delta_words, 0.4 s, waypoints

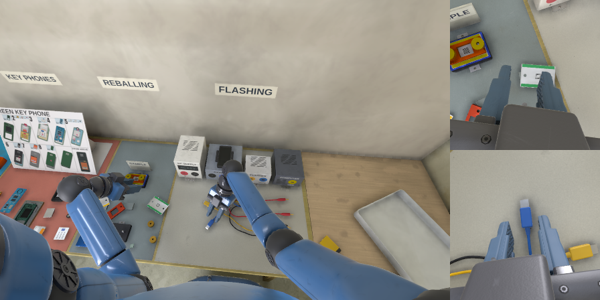R -45 847 291, -33 82 -46, -82 0 58, 32. L -340 719 360, 33 83 46, 81 0 -58, 33. Base. Camera 896, 0 81 59, 100 0 0

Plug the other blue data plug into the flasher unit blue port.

R left 10 down 31 near 13 cw 3 L right 0 B500500500
